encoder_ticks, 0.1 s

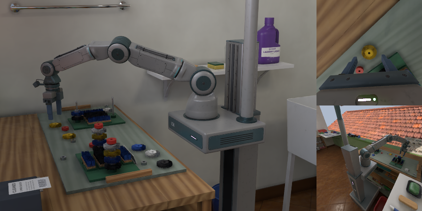R joints 23 63 -19 50 17 69 -1, 653 -357 952, -1 -1 -100, -60 -80 1, 73. Torso joints 575. Base. Camera 896 1451 1465, -38 -89 -26, -92 40 -2
2312,2766,1832,2614,2244,2837,2034,73,575,0,0,2048

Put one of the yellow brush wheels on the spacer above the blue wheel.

2314,2771,1833,2610,2245,2833,2033,73,575,0,0,2048
